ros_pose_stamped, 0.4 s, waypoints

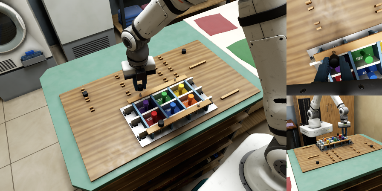R 558 50 125, 1 0 -100, -46 -89 0, 21. Base. Camera 119 373 719, 51 -39 -77, -65 -76 -5
pose: {position: {x: 0.5579, y: 0.0502, z: 0.1246}, orientation: {x: 0.972, y: -0.235, z: 0.004, w: 0.000}}
gripper: {position: 0.0206}
base: {forward: 0.0000, left: 0.0000, turn_left: 0.000}

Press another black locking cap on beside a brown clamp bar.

pose: {position: {x: 0.5585, y: 0.0509, z: 0.1096}, orientation: {x: 0.972, y: -0.236, z: 0.004, w: 0.000}}
gripper: {position: 0.0104}
base: {forward: 0.0001, left: 0.0000, turn_left: 0.000}
